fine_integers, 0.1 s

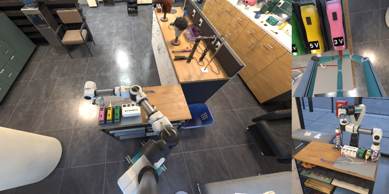R 688 -38 60, -3 2 -100, 96 28 -3, 3, tips 0 -7 198, 10 8 199, -4 0 198. Base. Head -42 60. Camera 53 -50 1026, 37 -33 -87, -67 -74 0
68825,-3789,5960,-18612,-24825,83,331,0,-733,19750,974,828,19882,-403,-38,19814,0,0,0,-7340,10477

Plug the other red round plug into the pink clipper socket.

68428,-3314,5887,-18353,-24481,154,782,0,380,19323,-785,-595,19015,1512,-839,18970,-4,15,1,-7329,10475
